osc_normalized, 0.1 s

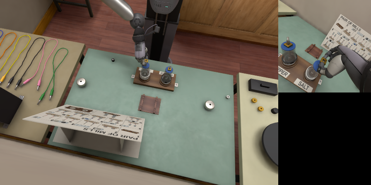R 448 -23 183, 1 34 -94, 100 -3 0, 7, tips 15 25 90, 15 50 92, 5 37 55, -8 31 50. Base. Camera 938 32 897, -40 -7 -91, -21 98 2

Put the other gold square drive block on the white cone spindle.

[0.000, 0.000, -0.015, 0.000, 0.000, 0.000, 1.00, 0.000, 0.000, 0.000, 0.000, 0.000, 0.000, 0.000, 0.000, 0.000, 0.000, 0.000, 0.000, 0.000, 0.000, 0.000]
